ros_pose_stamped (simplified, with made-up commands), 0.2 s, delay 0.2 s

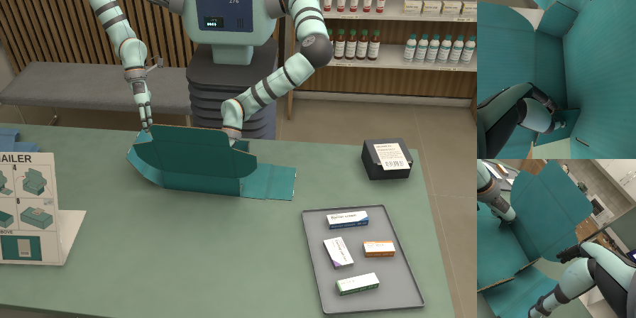R 462 -164 188, 1 5 -100, 94 33 3, 81, tips 13 -11 103, 18 89 104, 3 90 106. L 533 79 40, 35 36 -86, -73 68 -1, 0, tips 10 -33 104, 17 -42 105, 3 -42 105. Base. Camera 1462 311 967, -73 -15 -67, -17 98 -4
right_pose: {position: {x: 0.4622, y: -0.1644, z: 0.1878}, orientation: {x: -0.578, y: -0.815, z: -0.026, w: 0.011}}
right_gripper: {position: 0.0806}
right_thumb: {thumb_x: 0.0130, thumb_y: -0.0108, thumb_z: 0.1032}
right_index: {index_x: 0.0179, index_y: 0.0891, index_z: 0.1042}
right_middle: {middle_x: 0.0031, middle_y: 0.0897, middle_z: 0.1056}
left_pose: {position: {x: 0.5329, y: 0.0787, z: 0.0398}, orientation: {x: -0.385, y: 0.885, z: 0.100, w: 0.242}}
left_gripper: {position: 0.0000}
left_thumb: {thumb_x: 0.0102, thumb_y: -0.0332, thumb_z: 0.1041}
left_index: {index_x: 0.0172, index_y: -0.0422, index_z: 0.1049}
left_middle: {middle_x: 0.0027, middle_y: -0.0421, middle_z: 0.1048}
base: {forward: 0.0000, left: 0.0000, turn_left: 0.000}

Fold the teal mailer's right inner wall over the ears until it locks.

right_pose: {position: {x: 0.4086, y: -0.2432, z: 0.1648}, orientation: {x: -0.731, y: -0.678, z: -0.054, w: 0.049}}
right_gripper: {position: 0.0804}
right_thumb: {thumb_x: 0.0133, thumb_y: -0.0100, thumb_z: 0.1039}
right_index: {index_x: 0.0179, index_y: 0.0891, index_z: 0.1043}
right_middle: {middle_x: 0.0032, middle_y: 0.0897, middle_z: 0.1057}
left_pose: {position: {x: 0.5332, y: 0.0790, z: 0.0303}, orientation: {x: -0.384, y: 0.887, z: 0.102, w: 0.236}}
left_thumb: {thumb_x: 0.0177, thumb_y: -0.0693, thumb_z: 0.0822}
left_index: {index_x: 0.0155, index_y: -0.0193, index_z: 0.0910}
left_middle: {middle_x: 0.0047, middle_y: -0.0292, middle_z: 0.0977}
base: {forward: -0.0001, left: 0.0000, turn_left: 0.000}
